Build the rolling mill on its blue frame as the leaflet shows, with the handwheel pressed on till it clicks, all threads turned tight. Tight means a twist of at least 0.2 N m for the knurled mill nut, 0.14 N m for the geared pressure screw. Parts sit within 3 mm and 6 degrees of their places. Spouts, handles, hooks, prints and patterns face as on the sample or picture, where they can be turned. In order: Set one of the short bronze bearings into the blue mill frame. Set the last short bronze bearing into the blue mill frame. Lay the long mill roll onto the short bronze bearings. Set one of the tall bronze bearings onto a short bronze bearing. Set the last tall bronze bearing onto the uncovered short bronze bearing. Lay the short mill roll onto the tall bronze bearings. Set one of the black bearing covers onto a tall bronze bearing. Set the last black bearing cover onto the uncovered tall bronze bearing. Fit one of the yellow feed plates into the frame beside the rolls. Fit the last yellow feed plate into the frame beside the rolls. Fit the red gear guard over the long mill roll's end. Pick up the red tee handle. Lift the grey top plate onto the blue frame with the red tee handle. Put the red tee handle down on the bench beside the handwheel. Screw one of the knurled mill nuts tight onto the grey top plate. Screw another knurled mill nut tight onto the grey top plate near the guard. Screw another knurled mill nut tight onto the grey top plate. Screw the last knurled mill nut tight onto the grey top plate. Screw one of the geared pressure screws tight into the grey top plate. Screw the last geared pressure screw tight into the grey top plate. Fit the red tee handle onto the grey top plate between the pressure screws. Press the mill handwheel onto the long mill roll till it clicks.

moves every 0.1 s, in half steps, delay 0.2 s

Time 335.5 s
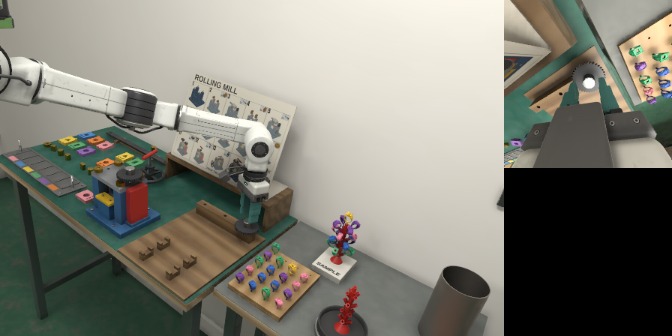C527 R517663491500600500550500413040e436588493

hold
hold
R500498500500500500460
hold
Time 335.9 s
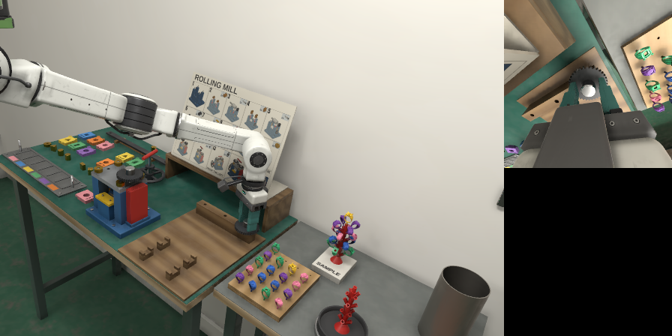C527 R517669491500600500549500413040e436591491

hold
hold
hold
hold
hold
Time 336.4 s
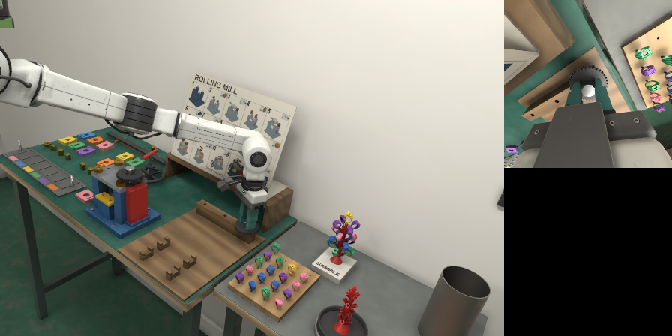C527 R517669491500600500549500413026e436591491

hold
R500484500
R500464500
R500434500
R495416501500498500500
R473416507500480500500
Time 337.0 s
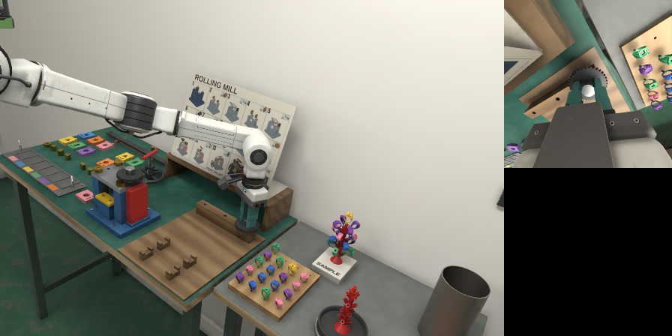C527 R517665491500600500549500413026e436590492

R443428512500460500500e446484551
R419440518500446500500e424494557
R405446522499440502500e410504553
R398454522499438502500e408512545
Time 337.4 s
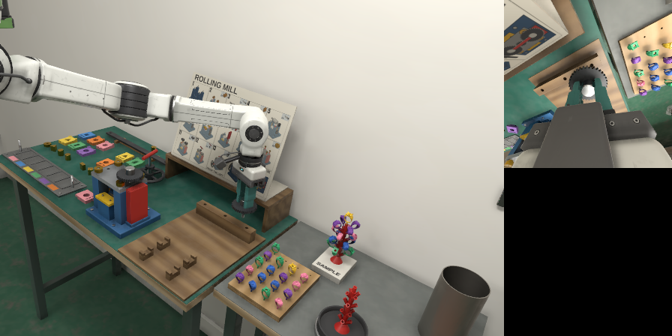C527 R509647493501600501565500424026e424585504

R398456522499436502500e404512538
R398458522500436500500e404514531
R397458524498436499500e402500530
R395462523497436501500e399472535
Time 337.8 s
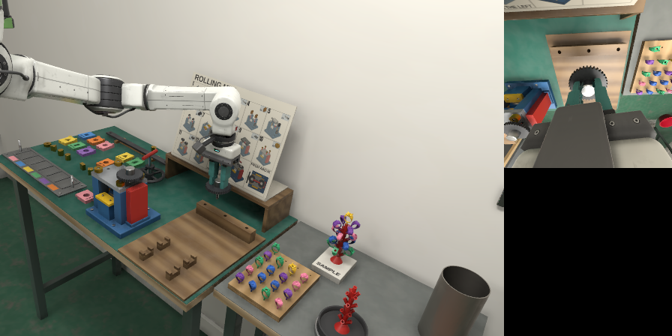C527 R490639497500600501590500456026e409587511

R392464524499436502500e397462531
R392466524499436502500e395464523
R392468524499436502500e393468515
R392470524498436499500e391468506
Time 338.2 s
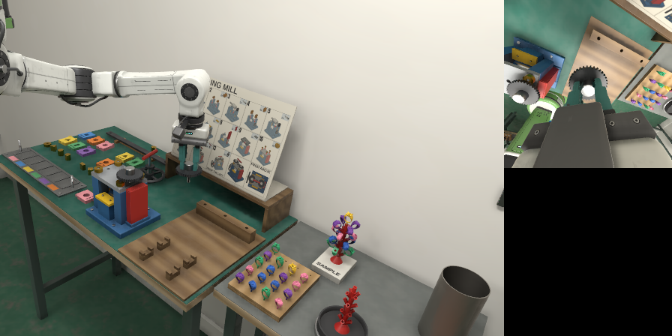C527 R468631502501600501600499501026e387584517

R392474524498436499500e386468499
R391476525499436502500e388480488
R391482525499436502500e390474480
R389488524500436500500e384468472
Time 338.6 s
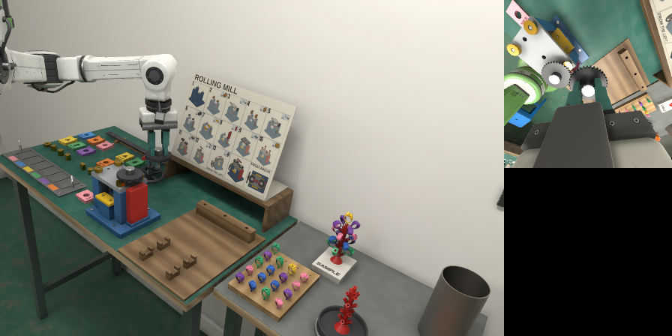C527 R445625507501600501589499547026e364577519

R389498524500436500500e388484460
R399516523498438499500e397510449
R413536520498444499500
R444542511500458500500
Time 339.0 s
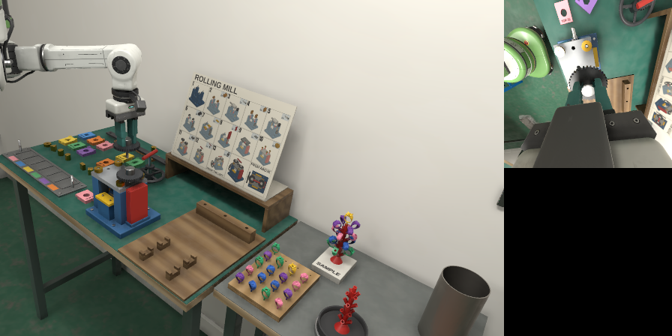C527 R419623513500600501552499585026e334574510

R476540504501472503500
R495524501
R499506502500496500500
hold
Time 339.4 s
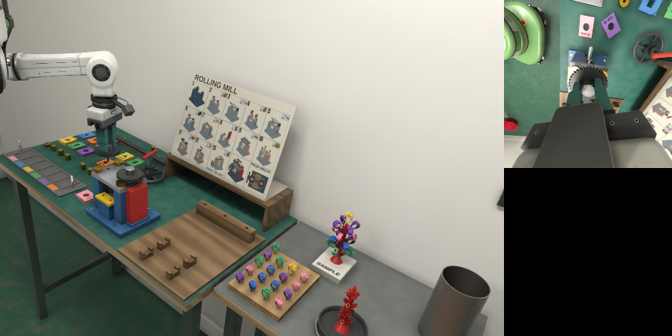C527 R409632515500600500527500596026e327579504

hold
hold
R500506500
R501516503
R501518503
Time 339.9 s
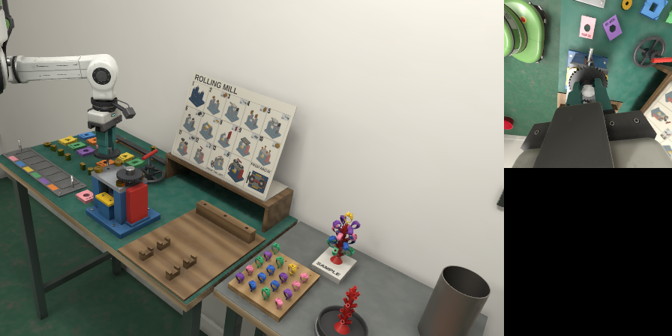C527 R409632516500600500526500597026e327580503

R500514500
R500506500
hold
R500498500
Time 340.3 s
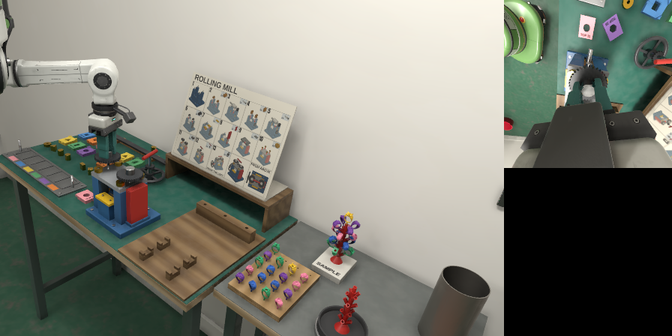C527 R409636516500600500526500596026e327582503

hold
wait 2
R500502500
R500506500
R498510499
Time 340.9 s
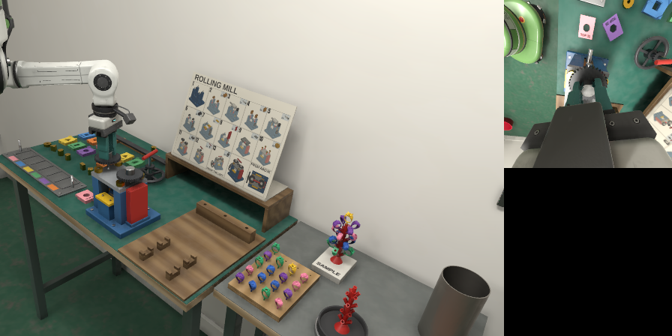C527 R409637516500600500526500596026e327582503

R498508499500508500500
R499504502500546500500
R499502502500588500500e498470511
R499502502500610500500
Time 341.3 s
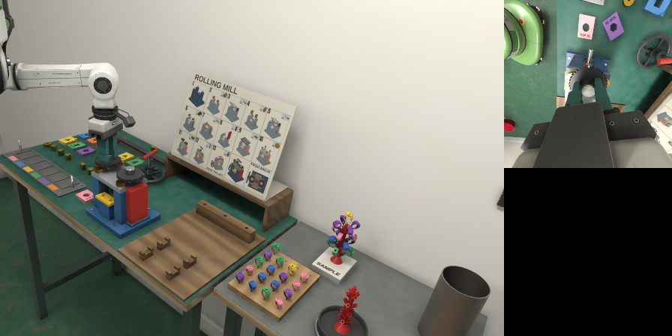C527 R409639516500600500532500595026e327583502

R499502502500614500500e502462513
R499502502502614501500
R499502502502614501500e503466511
R499502502502614501500
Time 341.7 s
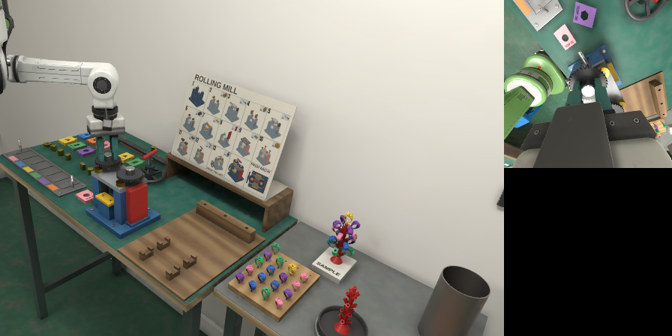C527 R409639516501600500594499534026e327575505

R497502501502614501500e501464510
R497502501502614501500
R497502501502614501500e502488504
R497502501502614501500e503504499
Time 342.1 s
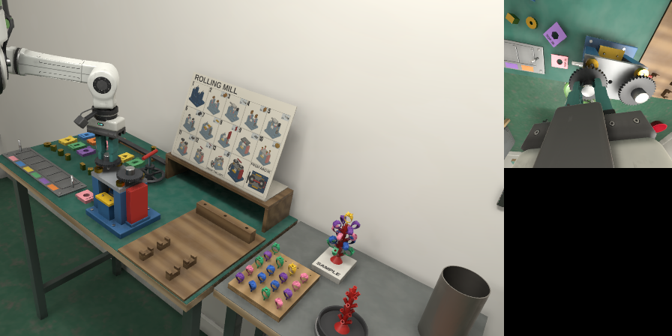C527 R409639516501600500593499463026e327569507

R497502501502616501500
R497502501502616501500e500500500
R497502501502614501500e497506498
R497502501502614501500
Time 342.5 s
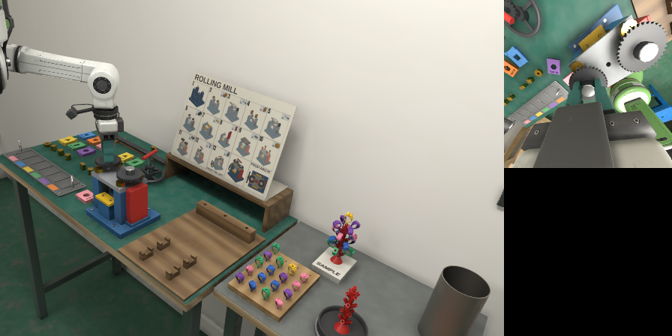C527 R409639516501600500524499403026e328568507

R497502501502614501500e500498500
R497502501502614501500e497504498
R496502502503614499500
R496502502503614499500e497500498
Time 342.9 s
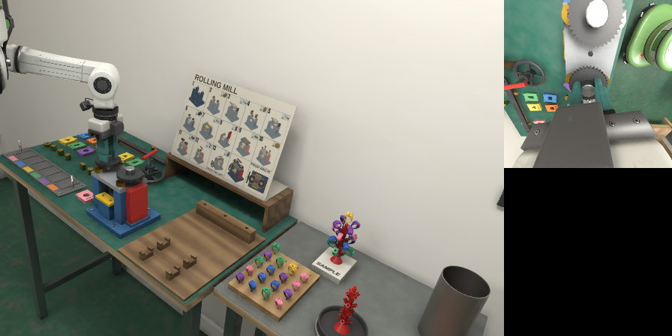C527 R409639516500600499453499412026e328568507

R498502503503614499500e499506497
R499502502503614499500
R499504502503608499510e502494501
R498504503503568499500
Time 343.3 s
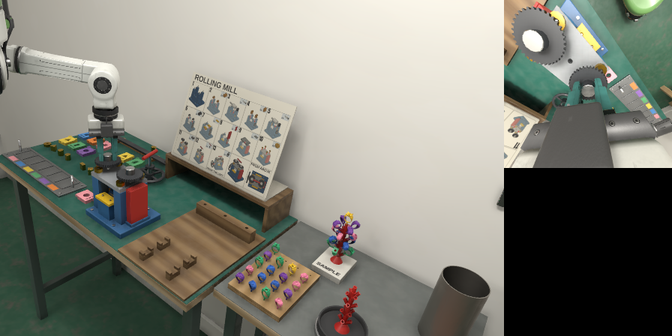C527 R409639516500600499403500476026e328568507

R498504503503526499500
hold
hold
hold
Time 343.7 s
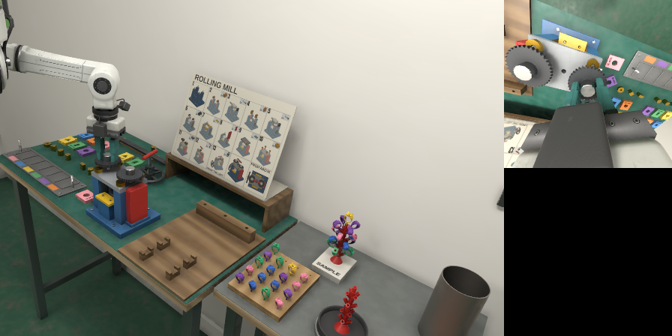C527 R409639516500600500401500516035e328567507

R501500498
R501498498
R501496498500492500500
R500496500500456500500
R500498500500418500500
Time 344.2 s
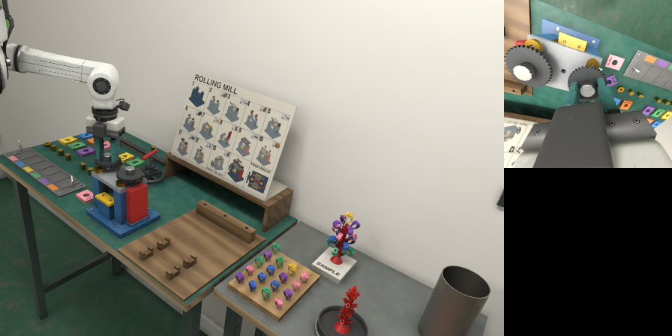C527 R409639516500600500401500514036e328567507

R500498500500398500500
R501500498500394500500
R500500500500394500500
R500500500500394500500
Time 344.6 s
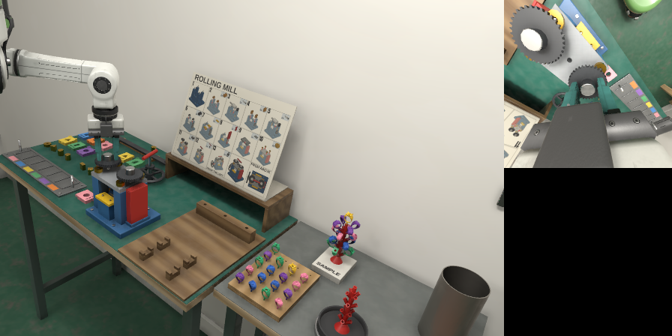C527 R409639516500600500410500457036e327571506

R500498500500394500500
R501500498500394500500e499530490
R500500500500394500500
R500500500500394500500
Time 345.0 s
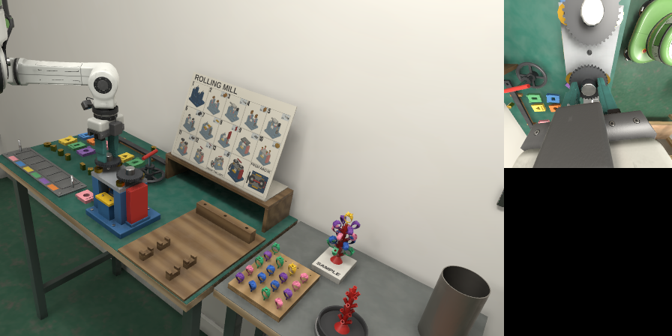C527 R409639516500600500466500406036e327579504

R498500499500394500500
R498500499500394500500
R500498500500394500500e503516495
R501500498500394500500e502500501
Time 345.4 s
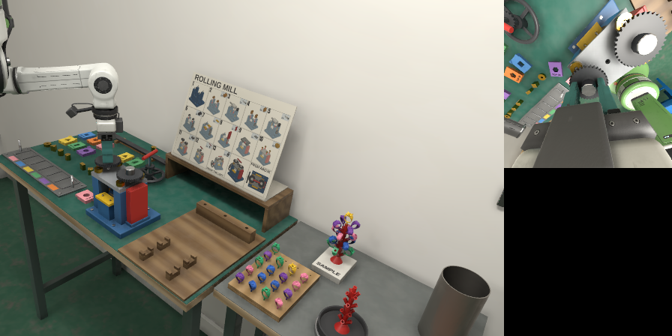C527 R409639516500600500552500414036e328589500

R500500500500394500500e501504498
R500500500500394500500e500500500
R500498500500394500500e500502500
R500498500500396500500e499496502
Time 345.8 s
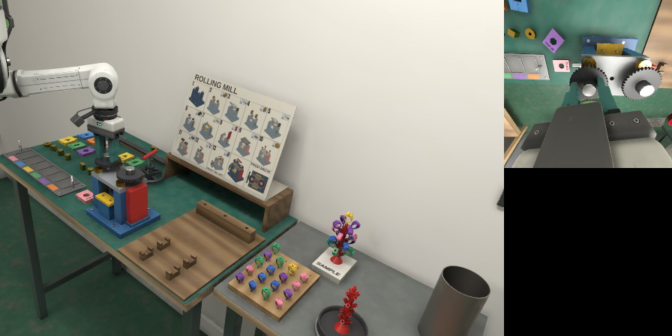C527 R409639516500600500594500467036e328589500

R500500500500394500500e500500500
R500500500500394500500e499496502
R501500498501394498500e498502499
R500498500501394498500e497496501
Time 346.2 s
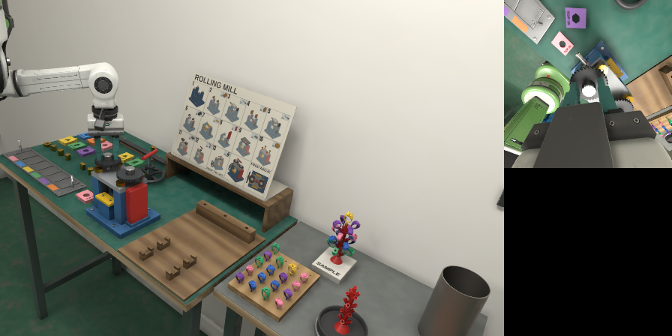C527 R409639516500600500586500551036e328589500

R500500500500394500500e502508497
R500500500500402500500
R501500498500438500500
R498500499500476500500
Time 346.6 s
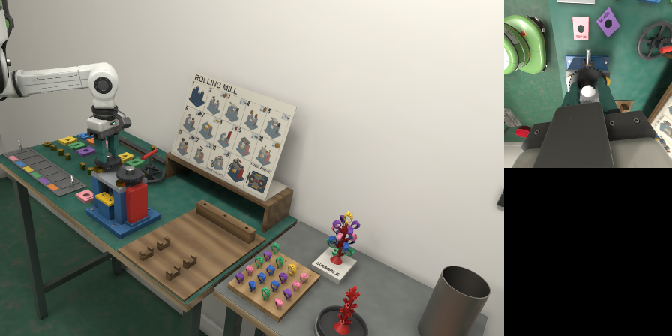C527 R409639516500600500534500594036e328589500

hold
R500498500500500500464
hold
hold
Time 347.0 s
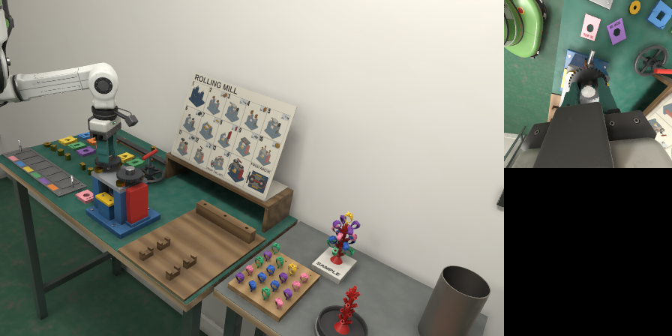C527 R409639516500600500516500599036e329593498

hold
hold
hold
R500500500500508500500
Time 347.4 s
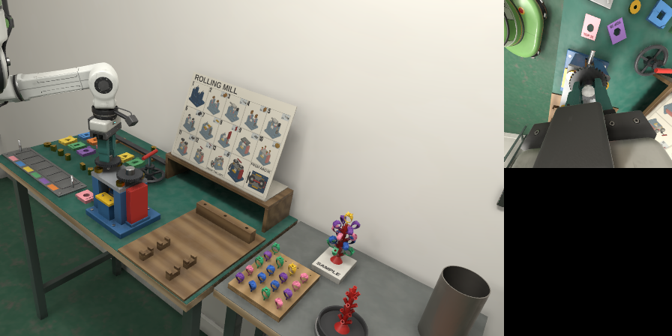C527 R409639516500600500516500599026e329593498

R500500500500548500500e495478509
R500500500500588500500
R500500500500608500500e492458516
R500500500500614500500
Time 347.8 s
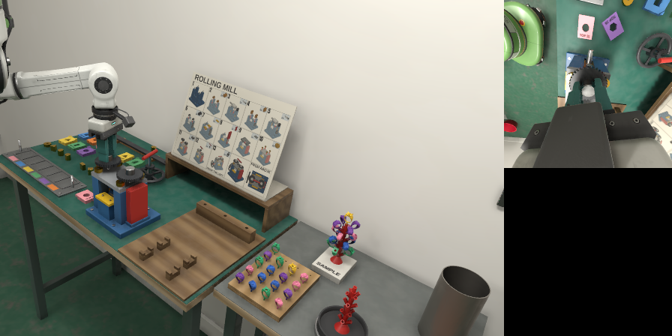C527 R409639516500600500539500592026e329591499

R500500500500614500500e495456516
R500500500500612500500
R498500499500612500500
R498500499502614501500e499460513
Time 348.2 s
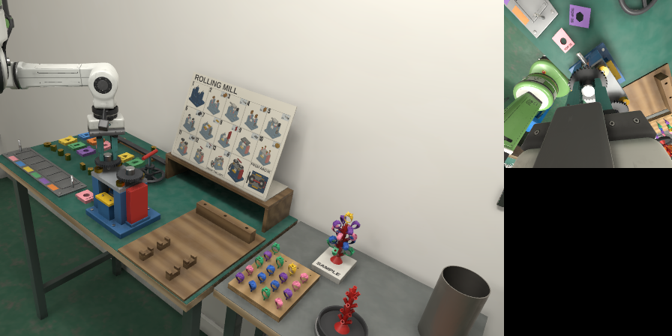C527 R409639516500600500597500524026e327580503

R498500499502614501500
R498500499500614500500
R498500499500612500500e499464509
R497500501502612501500
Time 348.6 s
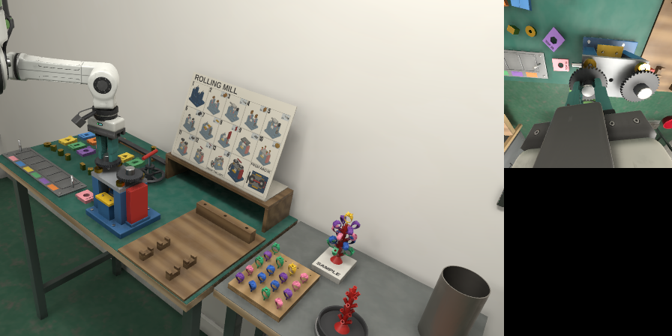C527 R409639516501600500588500452026e327574505

R497500501502614501500
R497500501502614501500e499490502
R497500501502612501500e497504498
R496500502502612501500
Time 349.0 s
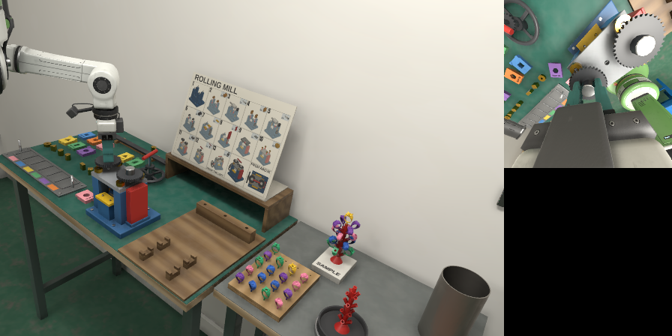C527 R409639516501600500513500401026e328567507

R496500502502612501500e498500499
R496500502502614501500e501506498
R496500502502614501500
R496500502503612499500e497500498
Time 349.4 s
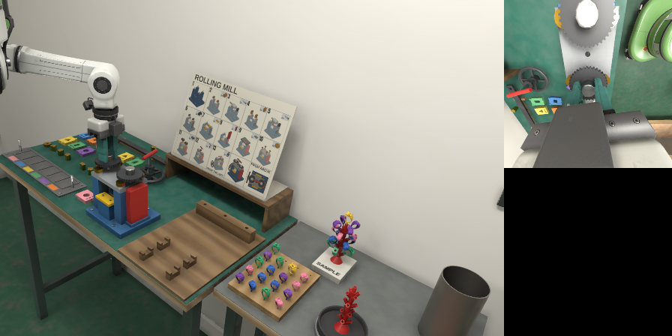C527 R409639516501600499444500417026e328567507

R496500502503612499500e498506496
R498500503503612499500
R498500503503614499500e497490501
R498500503503606499500e498508496
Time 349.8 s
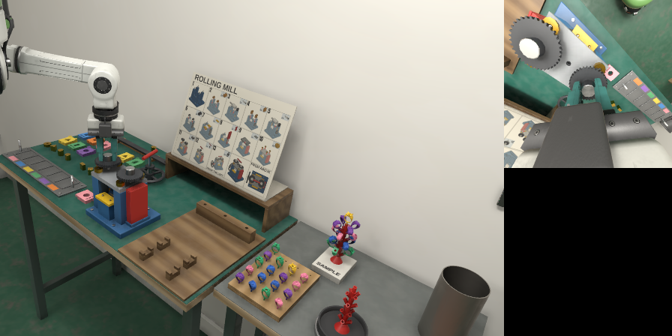C527 R409639516500600499401500486026e328568507

R498500503503566499500
R498500503503524499500
hold
hold
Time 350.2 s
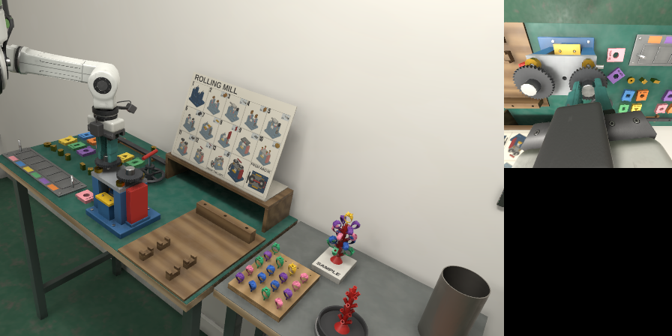C527 R409639516500600500411500546026e328568507

R500500500500500500500
hold
hold
hold
R500500500500500500510
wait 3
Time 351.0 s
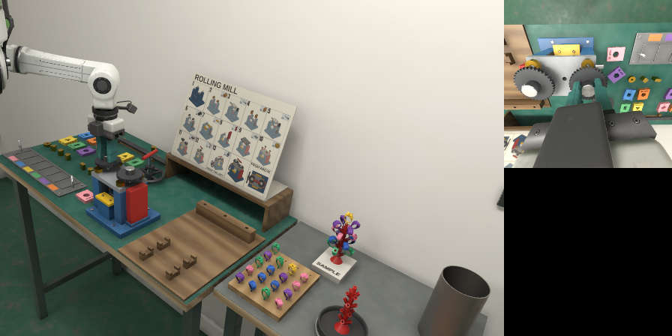C527 R409639516500600500412500547026e328568507

R500498500500496500500
R499498502501462498500
R499500502501422498500
R500500500500400500500
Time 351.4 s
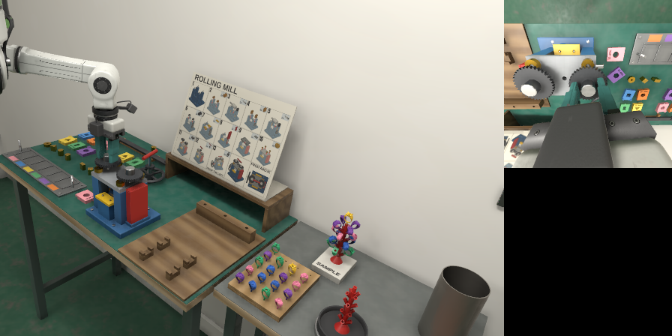C527 R409639516500600500410500543036e328568507

R500500500500396500500
R500500500500394500500e500524493
R500500500500394500500
R500500500500394500500
